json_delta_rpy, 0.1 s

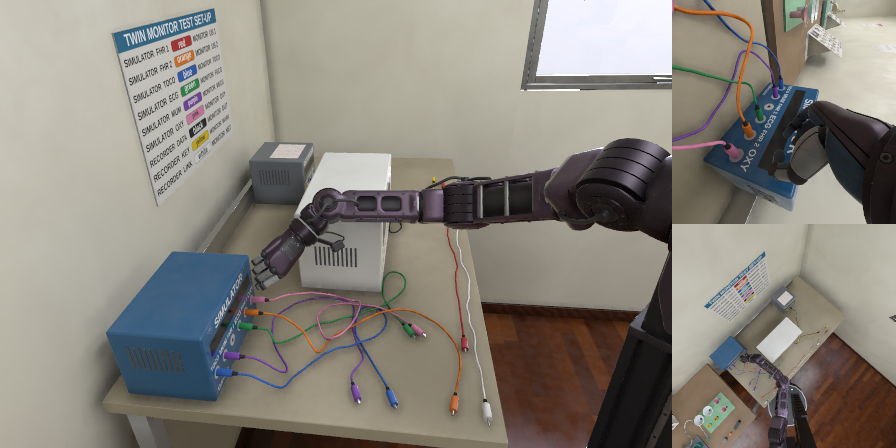R 345 -668 120, 44 -62 -66, 81 59 -2, 12, tips 14 23 91, 14 56 92, 6 37 62, -8 34 56, -18 33 50. Base. Camera 691 15 666, -54 -68 -49, -77 64 -4

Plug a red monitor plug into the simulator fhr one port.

{"arm": {"position": {"x": -13.2, "y": -5.6, "z": 18.2}, "rotation": {"roll": 0.1, "pitch": 0.0, "yaw": -4.9}, "grip": 0.15}}
